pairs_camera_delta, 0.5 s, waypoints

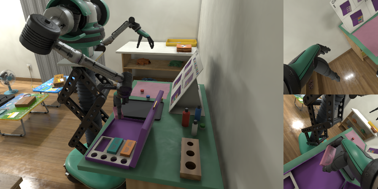R -114 81 922, -6 90 43, -25 -43 87, 81, tips 15 1 125, 24 96 126, 7 96 125, -10 42 56, -22 42 51. L 24 -379 1511, 2 89 45, -97 -9 22, 96, tips 15 12 123, 21 -106 124, 4 -106 125, -13 -107 122, -28 -104 102. Base. Camera 1358, -2 -90 -45

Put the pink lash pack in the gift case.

R: position x=-44 y=+73 z=-124 rotation rx=+0.4 ry=+25.0 rz=+12.5 grip=-15 thumb thumb_x=+0 thumb_y=+14 thumb_z=+1 index index_x=+0 index_y=-7 index_z=+1 middle middle_x=+0 middle_y=-6 middle_z=+0 ring ring_x=+0 ring_y=-1 ring_z=+1 little little_x=+0 little_y=+0 little_z=+0 | L: position x=+0 y=+0 z=+0 rotation rx=+0.0 ry=+0.0 rz=+0.0 | base forward=+0 left=+0 turn_left=+0.0
